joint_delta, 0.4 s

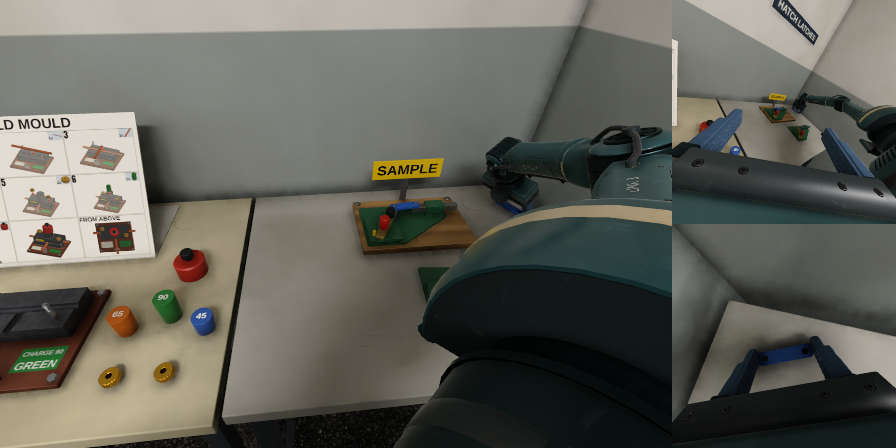R joints 43 86 -74 50 -111 51 82, 259 -849 881, -9 -57 -81, -98 19 -2, 72. L joints 35 44 -22 124 -68 51 -21, 396 58 1182, 13 -99 -7, -96 -15 24, 110. Torso joints 427. Base. Camera 91 -60 1366, 55 -54 -64, -70 -72 0

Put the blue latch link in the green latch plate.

R477637484734474462542491 B500500500
